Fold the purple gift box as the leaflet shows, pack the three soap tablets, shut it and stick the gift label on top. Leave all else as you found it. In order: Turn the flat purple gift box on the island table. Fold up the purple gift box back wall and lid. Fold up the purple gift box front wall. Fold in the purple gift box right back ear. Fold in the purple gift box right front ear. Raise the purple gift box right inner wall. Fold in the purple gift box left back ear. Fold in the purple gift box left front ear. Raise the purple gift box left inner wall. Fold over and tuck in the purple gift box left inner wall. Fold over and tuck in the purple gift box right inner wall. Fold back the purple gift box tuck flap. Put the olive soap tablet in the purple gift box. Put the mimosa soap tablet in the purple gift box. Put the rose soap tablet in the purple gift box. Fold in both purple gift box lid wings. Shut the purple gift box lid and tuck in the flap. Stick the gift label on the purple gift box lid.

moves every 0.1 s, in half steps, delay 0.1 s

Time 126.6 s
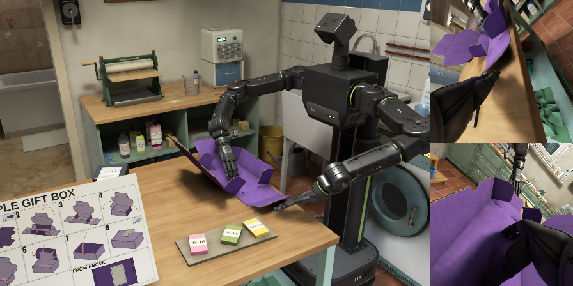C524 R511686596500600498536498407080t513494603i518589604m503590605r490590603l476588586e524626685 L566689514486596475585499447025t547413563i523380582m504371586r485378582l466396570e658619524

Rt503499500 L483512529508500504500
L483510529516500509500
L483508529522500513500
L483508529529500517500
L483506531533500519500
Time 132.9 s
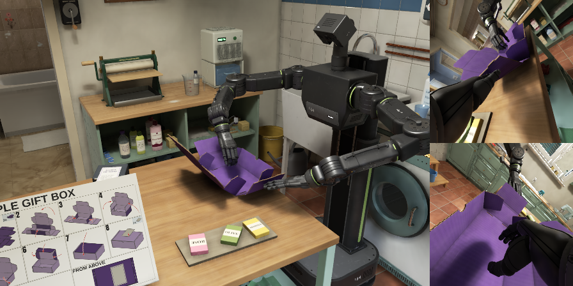C524 R511667596499600500537500407040t513514605i518566605m503568606r490568602l477572592e523616687 L558678528472596500583524450026t547413563i523378580m504371585r485378582l466396570e658619524

R423426537496486506500t500502500i500495500m500495500r500495500l500495500
R396462552496482510500t500503500m500497500r500497500l500497500
R388506554496480508500t500507499i500495499m500498499l500497500
R400540544498484506500t502523494i500487497m500493498
R431560527500488502500t500499500i500501500m500499500
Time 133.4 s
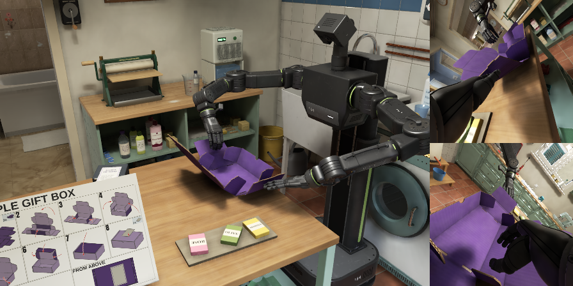C524 R495659603495600497545500411028t513519604i518560605m503561605r490562602l477565592e523614687 L557678529472596500583524450026t547413563i523378580m504371585r485378582l466396570e658619524

R460568512502494500500t500494501m500502501
R482566501502498498500
R490562498502500498500
R496546498502500498500
R498526500
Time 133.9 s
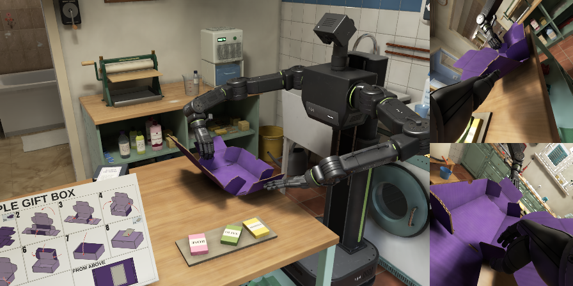C524 R487671605497600498549500413031t513518604i518562605m503562605r490562602l477564592e524621680 L557678528472596500583524450026t547413563i523378580m504371585r485378582l466396570e658619524

hold
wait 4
R502498504
R502498506
hold
hold
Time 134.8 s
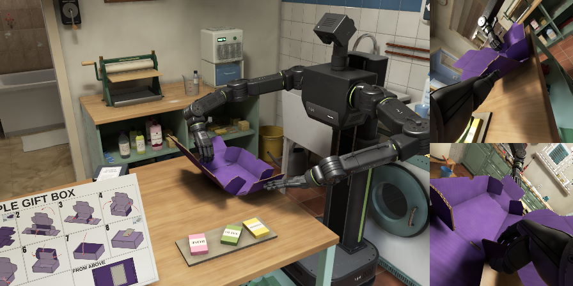C524 R487674605497600498549500413031t513518604i518562605m503562605r490562602l477564592e524623678 L557678528472596500583524450026t547413563i523378580m504371585r485378582l466396570e658619524

hold
hold
Rt500504500i500496500m500495500r500495500l500496500
hold
Rt500504500i500496500m500495500r500495500
Rt500504500i500496500m500495500r500495500l500495500
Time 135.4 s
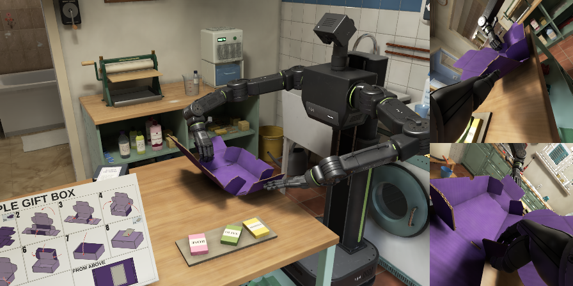C524 R487674605497600498549500413024t513521604i518558605m503557605r490558602l477560592e524623679 L557678528472596500583524450026t547413563i523378580m504371585r485378582l466396570e658619524

Ri500496500m500495500r499495500
Rt500503500i500496500m500495500r499495500l500495500
Rt500503500i500495500m500495500r500495500l500494500
Rt500503500i500495500m500495500r500495500l500494500
Rt500504500i500495500m500494500r500495500l501494500
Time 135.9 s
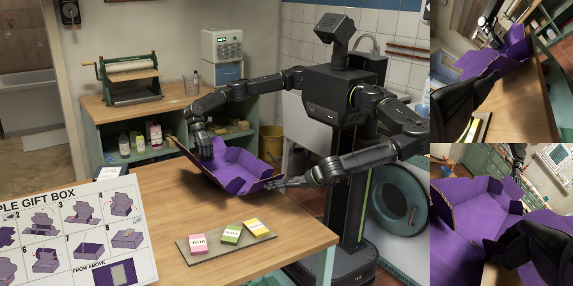C524 R487674605497600498549500413013t513526604i518552605m503550606r489550602l476553592e524623679 L557678528472596500583524450026t547413563i523378580m504371585r485378582l466396570e658619524

Rt499504500i500495500m500494500r500495500l501493500
Rt499504500i500495500m500494500r500495500l500494499
Rt500504500i500495500r500495500
Rt500501500m500499499r500496500l500497500
Rt502517494i499493497m501495497r501497499l500496500
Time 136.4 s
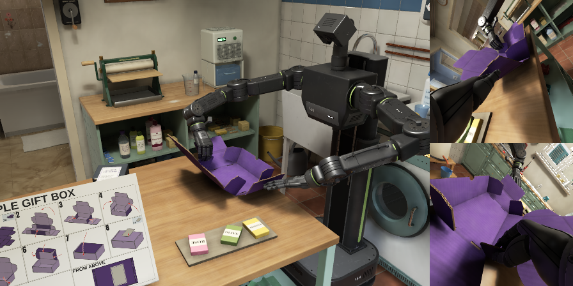C524 R487674605497600498549500413002t512529605i518544606m503543606r489544603l476544592e524623679 L557678528472596500583524450026t547413563i523378580m504371585r485378582l466396570e658619524

Rt504531484i499486492m501491495r501494497
Rt506539475i499482489m501488493r501493496
Rt505535477i499480488
Ri500477487m501487493r501496498l500499500
Ri499475486
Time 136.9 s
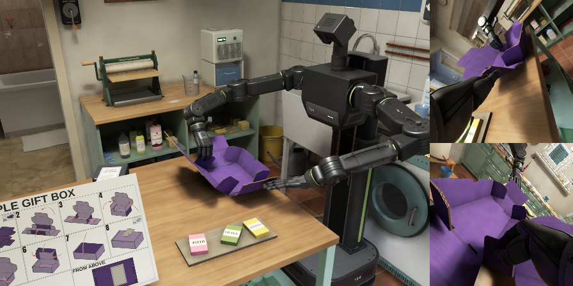C524 R487674605497600498549500413000t515535603i517545605m503542605r489540601l477540591e524623679 L557678529472596500583524450026t547413563i523378580m504371585r485378582l466396570e658619524

Rt503532479r501497499
Rm501487492
R504498502
R504498500
hold
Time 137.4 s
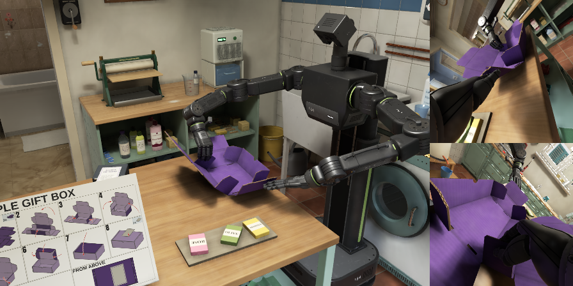C524 R487674605497600498549500413000t515535603i517545605m504542605r490540601l476540591e524623679 L557678528472596500583524450026t547413563i523378580m504371585r485378582l466396570e658619524

R504498500
R504498500e498492490
R504498498
hold
R504498498t501532479i498475485
